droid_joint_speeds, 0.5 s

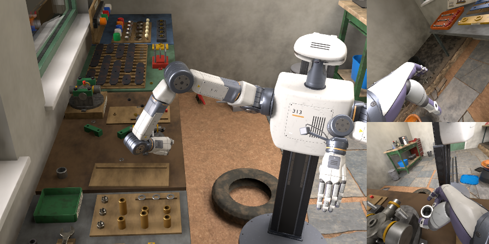R joints -48 133 -35 87 -27 84 46, 155 -591 53, -71 -27 -65, -36 93 0, 35, tips 15 12 124, 15 81 125, 7 44 74, -10 40 66, -22 39 59. L joints 102 35 -80 123 70 -97 85, 476 73 219, 0 0 -100, -100 0 0, 96, tips 15 12 123, 21 -106 124, 4 -106 125, -13 -107 122, -28 -104 102. Torso joints 599. Base. Camera 1540 -38 1085, -81 -27 -52, -32 95 1

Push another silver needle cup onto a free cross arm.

[-0.03, -0.06, 0.07, -0.03, -0.05, 0.01, 0.05, 0.63, 0.000, 0.000, 0.000, 0.000, 0.000, 0.000, 0.000, 0.000, 0.000, 0.000, 0.000, 0.000, 0.000, 0.000, 0.000, 0.00, 0.00, 0.00, 0.00, 0.00, 0.00, 0.00, 0.00, 0.000, 0.000, 0.000, 0.000, 0.000, 0.000, 0.000, 0.000, 0.000, 0.000, 0.000, 0.000, 0.000, 0.000, 0.000, 0.002, 0.000, 0.000, 0.000]
